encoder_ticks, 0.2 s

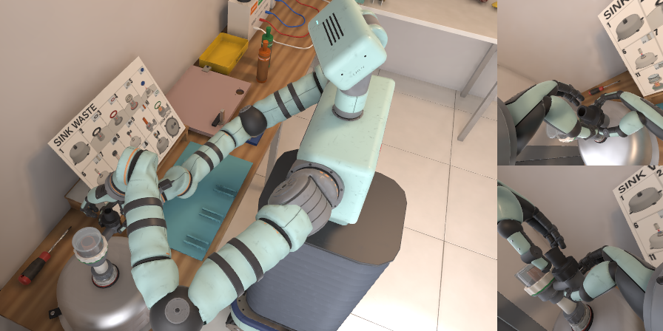R joints 64 -12 -64 55 -24 -25 172, 471 342 1004, 0 99 -14, 100 0 0, 37, tips 13 13 105, 17 63 105, 4 63 105. L joints 46 79 -28 124 92 -112 109, 464 339 1065, 0 0 -100, -91 -42 0, 50, tips 13 -8 105, 20 -71 105, 5 -71 105. Torso joints 285. Base. Camera 30 681 1839, 19 -61 -77, -93 -37 6
2780,1912,1318,2677,1772,1765,4005,37,13,13,105,17,63,105,4,63,105,2566,2950,1726,3454,3099,779,3294,50,13,-8,105,20,-71,105,5,-71,105,285,0,0,2048

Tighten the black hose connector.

2777,1920,1312,2696,1784,1753,4000,35,13,12,105,17,58,105,4,58,105,2544,2943,1724,3457,3067,797,3290,50,13,-7,105,20,-71,105,5,-71,105,285,0,0,2048
